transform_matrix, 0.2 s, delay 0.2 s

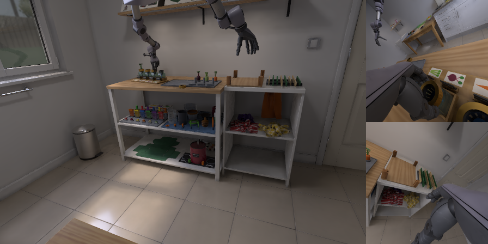R 354 -517 1131, 0 0 -100, 100 0 0, 96, tips 15 -12 123, 26 105 124, 5 106 125, -16 106 122, -40 102 103. L 300 507 971, 1 -1 -100, 31 95 -1, 55, tips 16 -10 124, 24 -81 125, 5 -79 126, -12 -43 56, -28 -40 51. Base. Camera -678 -1288 1206, 54 75 -37, 80 -60 -6
right matrix: 0.000 1.000 0.001 0.354 1.000 0.000 -0.001 -0.517 -0.001 0.001 -1.000 1.131; gripper: 0.096; thumb: 0.015 -0.012 0.123; index: 0.026 0.105 0.124; middle: 0.005 0.106 0.125; ring: -0.016 0.106 0.122; little: -0.040 0.102 0.103
left matrix: -0.952 0.305 0.015 0.300 0.305 0.952 -0.015 0.507 -0.019 -0.010 -1.000 0.971; gripper: 0.055; thumb: 0.016 -0.010 0.124; index: 0.024 -0.081 0.125; middle: 0.005 -0.079 0.126; ring: -0.012 -0.043 0.056; little: -0.028 -0.040 0.051
base: 0.000 0.000 0.000

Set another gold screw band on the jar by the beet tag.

right matrix: -0.001 1.000 -0.001 0.354 1.000 0.001 0.000 -0.517 0.000 -0.001 -1.000 1.131
left matrix: -0.997 0.077 0.005 0.299 0.077 0.997 -0.003 0.508 -0.006 -0.002 -1.000 0.972; gripper: 0.067; thumb: 0.016 -0.004 0.124; index: 0.025 -0.087 0.125; middle: 0.005 -0.088 0.125; ring: -0.012 -0.042 0.059; little: -0.028 -0.039 0.053
